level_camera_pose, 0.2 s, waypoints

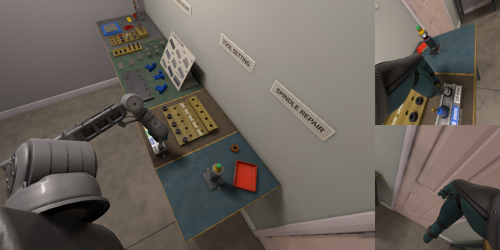R 345 298 -346, 0 100 0, 89 0 45, 96, tips 15 -12 123, 21 106 124, 4 106 125, -13 107 122. L -126 690 377, 0 100 0, -90 0 44, 0, tips 15 -34 125, 17 -52 126, 6 -44 68, -10 -42 60. Base. Head 63 56. Camera 783, 0 83 56, 100 0 0
R586575164500600500589500545096t500500500i500500500m500500500r500500500 L469673344500600500410500544000t500500500i500500500m500500500r500500500 B500500500 E500500

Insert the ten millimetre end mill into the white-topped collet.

R586574164 L469674344t501492498i500503498
